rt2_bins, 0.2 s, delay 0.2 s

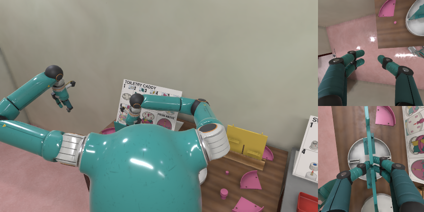R 418 100 939, 24 26 -94, 83 -56 6, 0, tips 0 -7 144, 12 8 146, -12 9 146. L 429 407 1099, 33 12 -94, -62 -72 -31, 30, tips 0 24 146, 12 -23 147, -12 -23 147. Base. Camera -600 -54 1753, 84 -1 -55, -3 -100 -3

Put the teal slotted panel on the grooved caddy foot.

0 128 128 127 128 128 128 255 128 125 130 128 130 129 128 129 128 128 128 128 128 128 128 195 128 128 128 128 128 128 128 128 128 128 128 128
